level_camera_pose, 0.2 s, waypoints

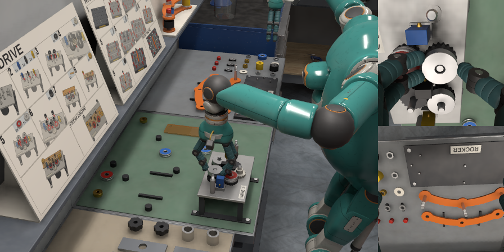R 313 666 1793, 0 100 0, -22 0 -98, 126, tips 0 -75 146, 12 74 147, -12 74 147. L 70 800 1113, 0 100 -1, -95 0 30, 34, tips 0 26 145, 12 -25 147, -12 -25 147. Base. Camera 919, 0 52 86, 100 0 0
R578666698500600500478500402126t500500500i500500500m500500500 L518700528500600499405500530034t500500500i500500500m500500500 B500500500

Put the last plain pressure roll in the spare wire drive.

L518700528501600500405501530038t500503500i500497500m500497500
